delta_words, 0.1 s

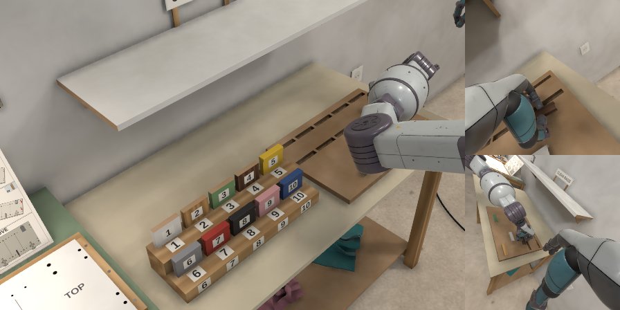R 740 743 1473, 0 100 0, -99 0 13, 119, tips 21 -14 152, 30 130 154, 6 130 155. L 442 1023 1411, 0 100 0, 62 0 -79, 5, tips 24 -39 133, 27 -74 135, 9 -55 79. Base. Camera 1824, -4 64 77, 100 7 0

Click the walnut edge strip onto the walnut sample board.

R right 0t500500500i500500500 L left 7 up 11 near 5 close 5t501496499i501506498m500500500
